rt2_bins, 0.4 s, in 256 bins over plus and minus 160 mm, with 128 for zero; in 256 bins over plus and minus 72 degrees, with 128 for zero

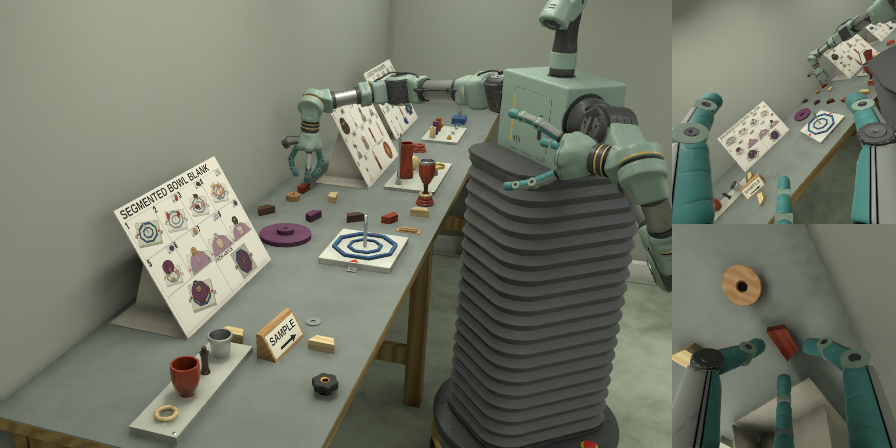R 492 -631 58, 7 -7 -99, -23 -97 5, 49, tips 0 -33 147, 28 16 147, -28 16 147. L 347 334 395, 40 -91 -7, -92 -39 -5, 142, tips 0 82 147, 71 -41 147, -71 -41 147. Base. Camera 1177 1500 778, -32 -87 -37, -94 34 1

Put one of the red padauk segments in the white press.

0 129 129 107 128 128 128 185 128 132 128 125 126 128 131 126 128 128 128 128 128 128 128 0 128 128 128 128 128 128 128 128 128 128 128 128
